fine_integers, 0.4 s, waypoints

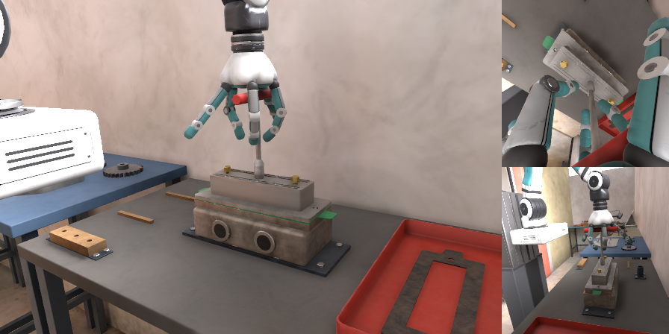R 465 -128 220, 0 0 -100, -22 -97 0, 44, tips 0 -30 147, 113 -37 129, 17 24 147, -17 25 147, -113 -37 129. Camera -114 -528 350, 79 55 -27, 56 -83 -4
46475,-12758,22036,-31197,3539,29,4421,0,-3007,14675,11260,-3661,12925,1747,2427,14654,-1743,2484,14685,-11303,-3705,12891

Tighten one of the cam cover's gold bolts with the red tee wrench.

46615,-12826,22033,-30737,6492,38,4185,0,-3001,14671,11164,-3099,13070,1747,2441,14650,-2043,1784,14485,-11322,-3716,12873
